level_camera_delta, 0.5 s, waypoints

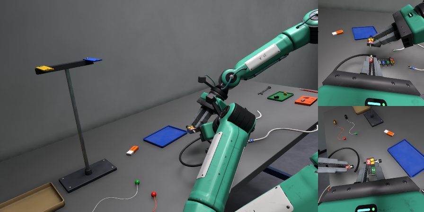R 108 388 858, -65 71 -28, -39 0 92, 24. L 126 392 770, -28 57 77, 94 0 34, 10. Camera 1351, -3 33 94, 100 9 0

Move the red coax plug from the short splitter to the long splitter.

R432525579500525500477 L469515514500565499490
